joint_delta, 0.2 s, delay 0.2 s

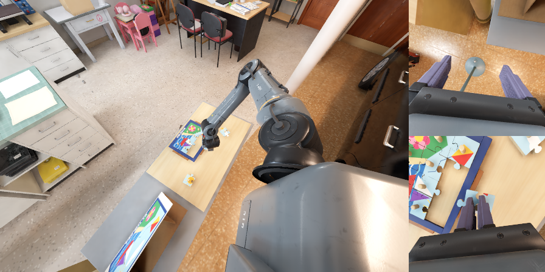R joints 47 74 -101 115 -47 -51 10, 261 -439 83, 13 -33 -93, -93 -37 0, 10. L joints -27 -7 25 138 38 -97 102, 245 422 212, 23 12 -96, -25 -95 -18, 94. Torso joints 647. Base. Head -73 61. Camera 179 -62 902, 14 -46 -88, -96 -29 0

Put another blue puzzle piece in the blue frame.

R546448527348431607579490 L500499501500500500498500 B500500500
